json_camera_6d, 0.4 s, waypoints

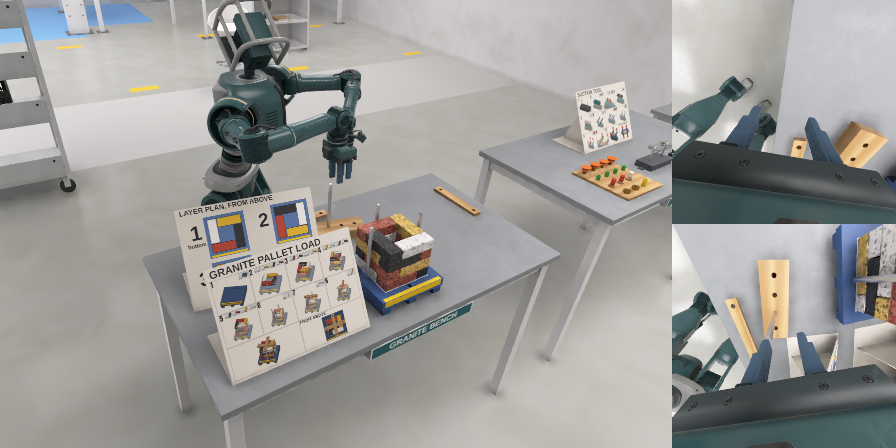R 0 -157 1629, -3 83 55, 53 48 -69, 36. L 31 -207 1934, -3 83 56, 47 51 -72, 62. Base. Camera 1034, 5 -83 -56
{"right": {"position": [0.000, -0.157, 1.629], "rotation": [0.846, -0.273, 0.459, 0.533, 0.484, -0.694], "gripper": 0.036}, "left": {"position": [0.031, -0.207, 1.934], "rotation": [0.884, -0.235, 0.403, 0.465, 0.509, -0.724], "gripper": 0.062}, "base": [0.000, 0.000, 0.000]}

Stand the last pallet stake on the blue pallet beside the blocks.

{"right": {"position": [-0.019, -0.166, 1.648], "rotation": [0.845, -0.273, 0.460, 0.533, 0.489, -0.690], "gripper": 0.036}, "left": {"position": [-0.073, -0.100, 1.858], "rotation": [0.849, -0.267, 0.456, 0.527, 0.486, -0.697], "gripper": 0.062}, "base": [0.000, 0.000, 0.000]}
